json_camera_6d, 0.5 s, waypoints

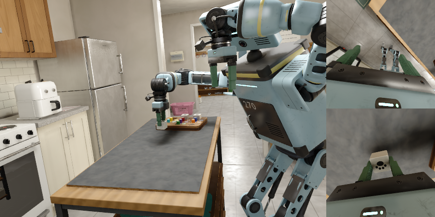R -8 77 1318, 6 98 19, 40 -20 90, 45. L 201 -80 810, 10 98 18, -25 -15 96, 110. Base. Camera 1275, -10 -98 -18
{"right": {"position": [-0.008, 0.077, 1.318], "rotation": [-0.915, -0.018, 0.403, 0.398, -0.201, 0.895], "gripper": 0.045}, "left": {"position": [0.201, -0.080, 0.810], "rotation": [-0.963, 0.138, -0.233, -0.254, -0.153, 0.955], "gripper": 0.110}, "base": [0.000, 0.000, 0.000]}

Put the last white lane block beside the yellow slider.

{"right": {"position": [0.021, 0.046, 1.469], "rotation": [-0.542, -0.134, 0.830, 0.838, -0.156, 0.523], "gripper": 0.038}, "left": {"position": [0.201, -0.081, 0.810], "rotation": [-0.963, 0.138, -0.234, -0.254, -0.152, 0.955], "gripper": 0.110}, "base": [0.000, 0.000, 0.000]}
